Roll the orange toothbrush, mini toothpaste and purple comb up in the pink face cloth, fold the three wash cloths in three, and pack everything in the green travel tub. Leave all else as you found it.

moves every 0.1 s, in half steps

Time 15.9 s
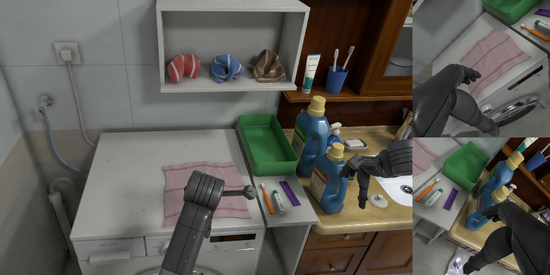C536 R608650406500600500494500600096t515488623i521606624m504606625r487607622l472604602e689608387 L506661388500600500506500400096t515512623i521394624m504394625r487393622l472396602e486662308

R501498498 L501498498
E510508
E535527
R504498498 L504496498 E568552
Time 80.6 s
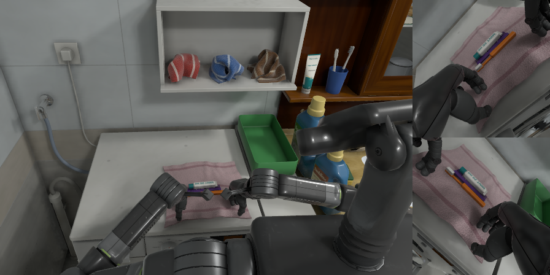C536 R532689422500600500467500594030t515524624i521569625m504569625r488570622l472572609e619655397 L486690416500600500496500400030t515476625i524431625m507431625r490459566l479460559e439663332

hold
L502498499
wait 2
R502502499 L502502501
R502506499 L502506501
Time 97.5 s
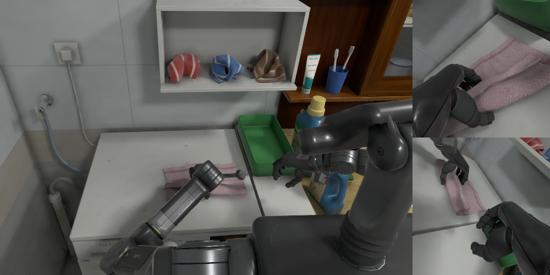C536 R569673437480597515424475560028t515525624i521568625m504569625r487569622l473571609e670631385 L506691445497599517513517402050t515488625i521423625m504422625r487422622l472424609e459671358

L501498496504500499500t500490500i500505500m500507500r500507500l500505500
Lt500490500i500499500m500500499r500505500l500503500
L499498496504500501500t500498499i500503499m500502499r500501500l500506500
L499496498504500501500t500495498i500507499m500505499r500501500l500506500
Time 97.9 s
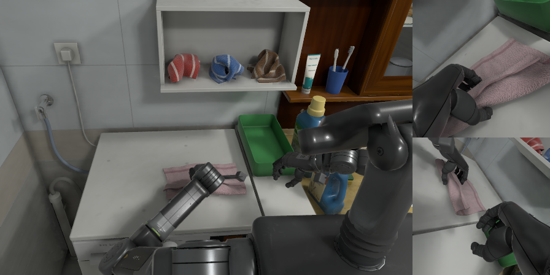C536 R569673437480597515424475560028t515525624i521568625m504569625r487569622l473571609e670631385 L506690444497598519513519403039t515481624i521426625m504426625r487427622l472429609e458671357

L501498496t501493498i500510499m500507500r500502499
L501498496504500501500
Lt501492499i500506499l500502500
Lt500492499i500506499m500504499l500503500
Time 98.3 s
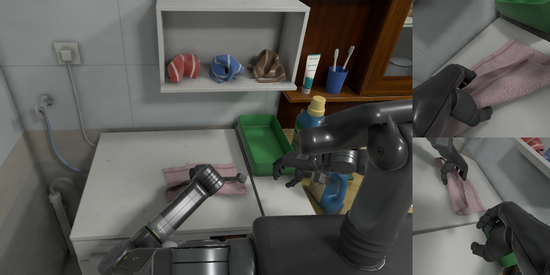C536 R569673437480597515424475560028t515525624i521568625m504569625r487569622l473571609e670631385 L506690444497598521513521403033t515479624i521431625m504431625r488429621l472433609e458672356

L501498498502500499500i500506499
Lt500492499m500504499
L499500498500500500500t501491499i500506499
L499500498m500504499l500501500
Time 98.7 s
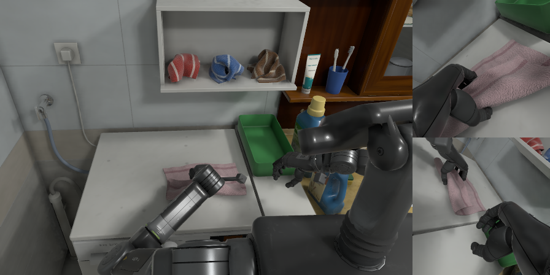C536 R569673437480597515424475560028t515525624i521568625m504569625r487569622l473571609e670631385 L506690444497598522513522403033t515480624i521432625m504432625r488429621l472435609e458672355

Ll500502500
Lr500499501l500501500
Lt500499500i500497501m500495501r500493502l499493501
L501500498498500499500t499514502i500483502m500480502r500483502l499478500
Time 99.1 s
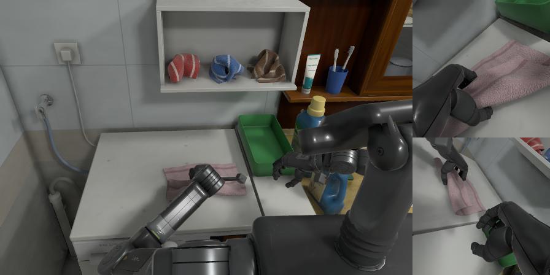C536 R569673437480597515424475560028t515525624i521568625m504569625r487569622l473571609e670631385 L506690444497598522513522403035t516480624i521430626m504430625r487425622l471432610e458672355

L500500500t499525501i500473501m500473501r500477500l500471498
L501498504498500499500t500525500i500473499r500480499l501475496
L501502504496500499500t500525496m500485498r500486498l501485495
L499504504t500520495r500493499l501493497
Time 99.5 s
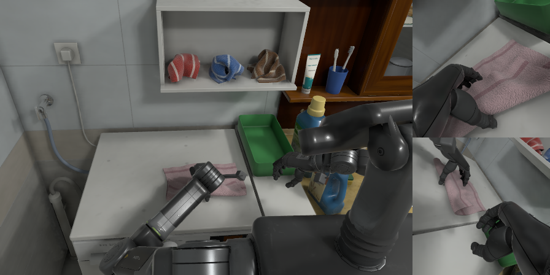C536 R569673437480597515424475560028t515525624i521568625m504569625r487569622l473571609e670631385 L506690446498598519513519403086t515503625i521402626m504403626r487402622l472403606e458671357

L498504506498500499500t501516495l500496498
L498502506
L498498506498500501500t500505499
L498498506t500501500
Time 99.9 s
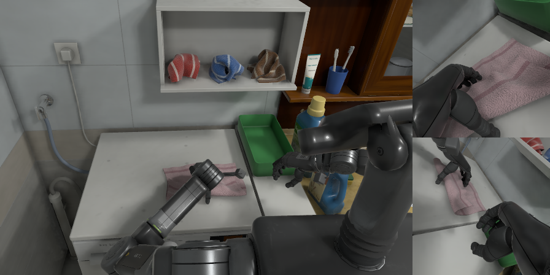C536 R569673437480597515424475560028t515525624i521568625m504569625r487569622l473571609e670631385 L506690447497599517513517402096t515516621i521401625m504401625r487400621l472402606e459671358

L498496506500500500500t500495502
L498496506498500499500t500491503
L498496506t500490503
L498496506498500499500
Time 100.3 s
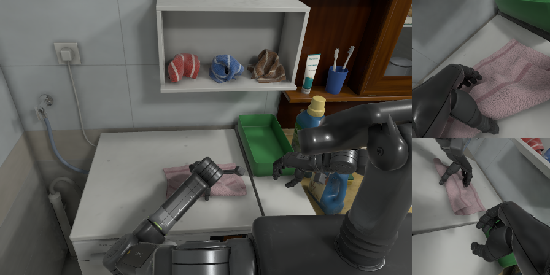C536 R569673437480597515424475560028t515525624i521568625m504569625r487569622l473571609e670631385 L506690449498599516513516402092t515508624i521401625m504401625r487400621l472402606e460670360

L498498506
L498498506498500499500
L500496506
L500496506498500499500
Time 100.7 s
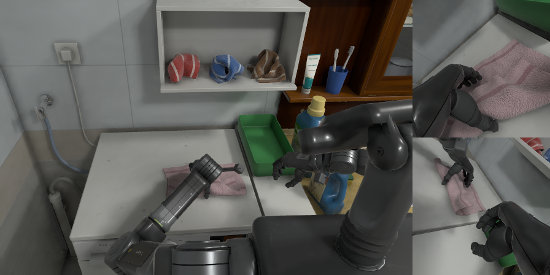C536 R569673437480597515424475560028t515525624i521568625m504569625r487569622l473571609e670631385 L506690450498599514513514402090t515506625i521401625m504401625r487400621l472402606e460670361

hold
hold
hold
hold
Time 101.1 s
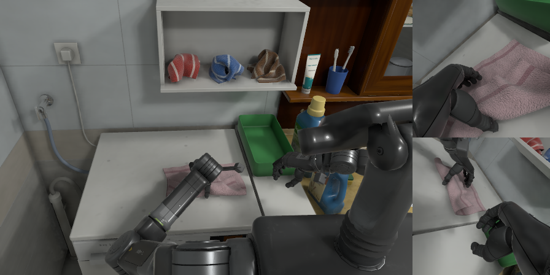C536 R569673437480597515424475560028t515525624i521568625m504569625r487569622l473571609e670631385 L506690450498599514513514402090t515506625i521401625m504401625r487400621l472402606e461670362

hold
L499494496510500501500
L500490494518500503500e486504482
L500488492522500504500
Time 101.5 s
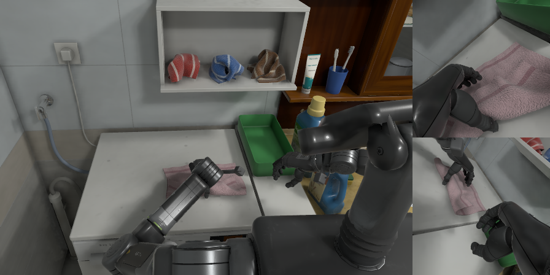C536 R569673437480597515424475560028t515525624i521568625m504569625r487569622l473571609e670631385 L505689450497597522513522403090t515506625i521401625m504401625r487400621l472402606e459670360

L500490492522500502500
L502490492522500502500
R501498498 L502490492522500504500
L503490490522500504500
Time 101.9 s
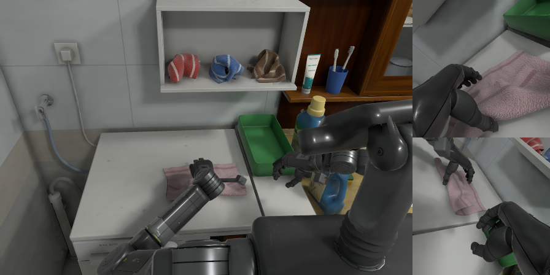C536 R569673437480597515424475560028t515525624i521568625m504569625r487569622l473571609e670631385 L506687449495593537512538408090t515506625i521401625m504401625r487400621l472402606e458673354

L501492490522500502500
L501492490522500502500
L501492490522500504500
L502494492514500502500
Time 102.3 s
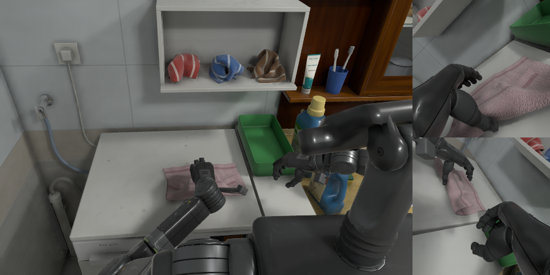C536 R569673437480597515424475560028t515525624i521568625m504569625r487569622l473571609e670631385 L506685448493586551511552415090t515505625i521401625m504401625r487400621l472402606e457675348

hold
L500498500
hold
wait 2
L498498499t500501499
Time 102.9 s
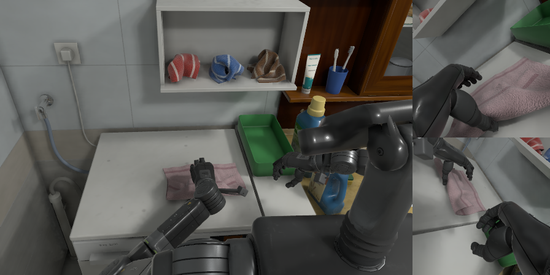C536 R569673437480597515424475560028t515525624i521568625m504569625r487569622l473571609e670631385 L506685448493585552511552415090t515505625i521401625m504401625r487400621l472402606e457676348

L498500499
hold
hold
Lt499500500
hold
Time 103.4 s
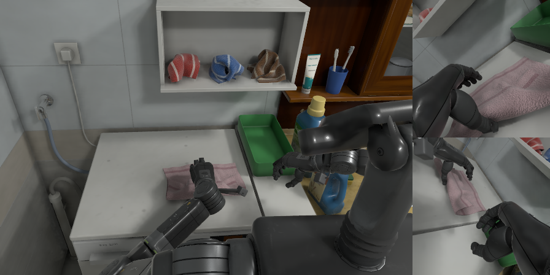C536 R569673437480597515424475560028t515525624i521568625m504569625r487569622l473571609e670631385 L506686448493585552512552415090t515506624i521401625m504401625r487400621l472402606e457676348

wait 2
L501500496t499494500i500505500m500505500r500505500l500505502
L500504492t500488500i500510500m500511500r500510500l500510504
L501504490t500486500i500512500m500513500r500512500l500512503
L500502492500500500500t500487500i500512500m500512500r500512500l500506501
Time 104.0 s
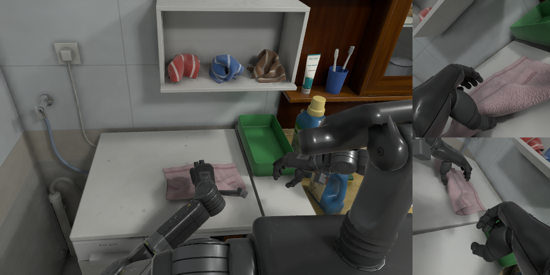C536 R569673437480597515424475560028t515525624i521568625m504569625r487569622l473571609e670631385 L506686447493586551512552415071t515496624i521410625m504410625r487409621l473412610e457676347

L501502496498500501500t500496500i500501500m500501500r500507500l500502500
L501502496494500500500t500492500i500504500m500502500r500506500l499501499
L501502496494500498500t500497500i500504500m500504500l499497498
L502502494492500498500t500496500i500503500m500502500r500504500l499500498
